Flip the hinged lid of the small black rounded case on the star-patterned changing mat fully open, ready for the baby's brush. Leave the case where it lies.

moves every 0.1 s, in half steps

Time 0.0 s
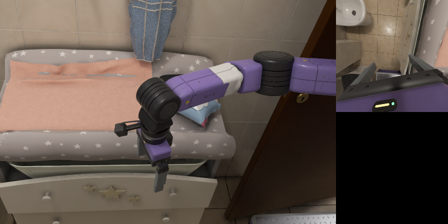C547 R509700380500600500459500591110e582640422

R502496499
R499496498498500501500
R490496495490500504500
R473496491478502507500
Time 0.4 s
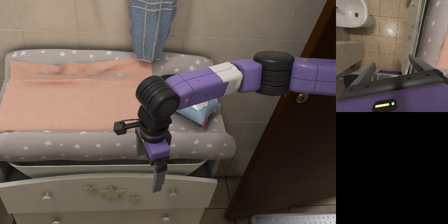C547 R507700379498600495459504591110e582640422

R452492488466504510500
R430486490456508516500
R411476497448514526500
R394466515443520534500
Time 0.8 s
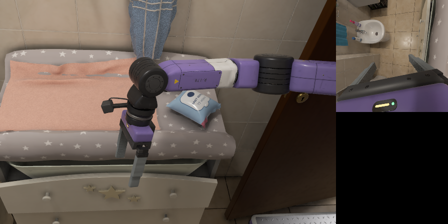C547 R490696378483591462464530588110e584642424

R380456543442526539500
R376454574445534544500
R381458608451544545500
R394466636458548543500
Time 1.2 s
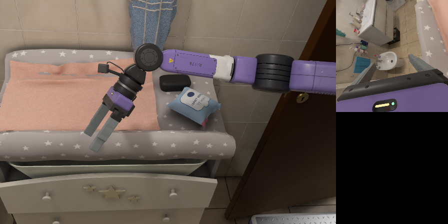C547 R465688396446561442474553581110e586646429

R414480649469550536500
R438494648476548529500
R460504632483542522500
R476508600488532515500
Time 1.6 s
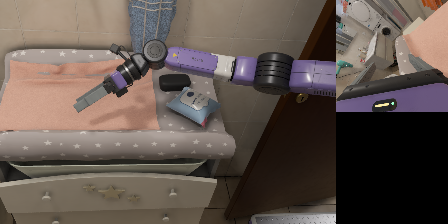C547 R453687425420540456488562578110e589650433

R489506561494520509500
R496500524
R500498507501504502500
hold
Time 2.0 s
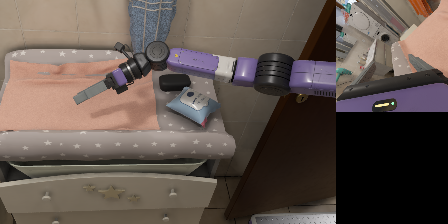C547 R452688431416537460491563577110e590651434

hold
hold
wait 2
R502494496
R502492496
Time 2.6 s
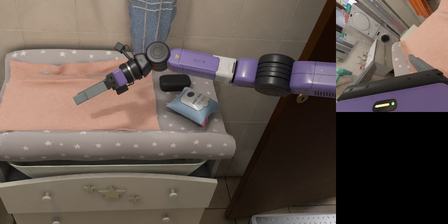C547 R452688430416537461491563577110e591652434

R503494498
hold
hold
hold
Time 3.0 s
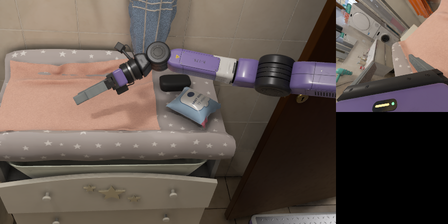C547 R452688430416537461491563577110e591652435

R497492499497502502500
R487478499493506507500
R476462499490512514500
R469450503484520520500
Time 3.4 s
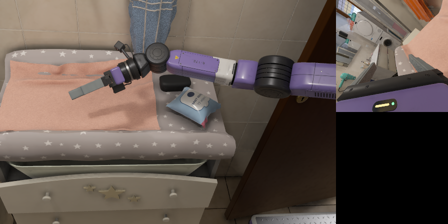C547 R448683430411528464492567574110e591653433

R465440512477526524500
R463434528474532526500
R468436544468540525500
R479446561463546524500
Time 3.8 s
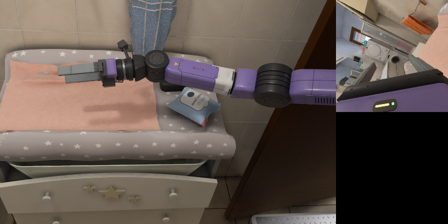C547 R441670438401506485496580559110e591657429

R491462579462552522500
R506486591460556516500
R520512596458556508500
R535536596458556501500e507528470
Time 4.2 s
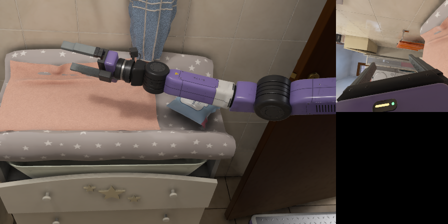C547 R442669458403498525506595532110e591663423

R548562590459554495500e506530465
R557580575460550490500e507528467
R562588560464544487500e508526471
R561588544467538485500e507520474
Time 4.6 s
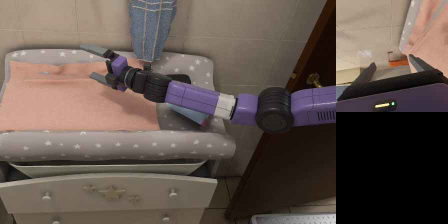C547 R454687473417517554520598499110e593668416

R557582530472532485500
R547566518477524486500
R535546511485516491500
R521524503492510495500
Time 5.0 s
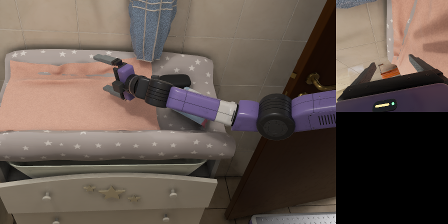C547 R463701476428532562526595481110e594671413

R510508501496504498500
hold
hold
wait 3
R501496502
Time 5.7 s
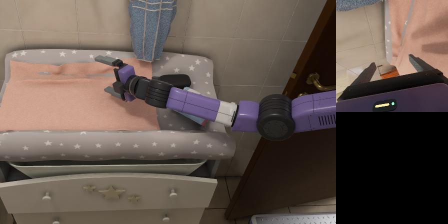C547 R463701476429533562526594480110e594672413

hold
R501496502
hold
hold
R528494506493508497491
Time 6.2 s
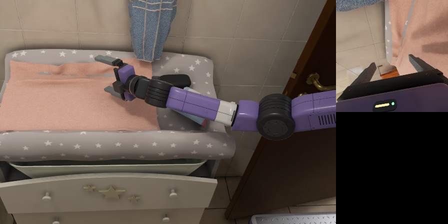C547 R463701477429533562526594480110e594671413

R558494513485516495483
R575494517481520493500
R583492519480522491491
R591492520480522491500
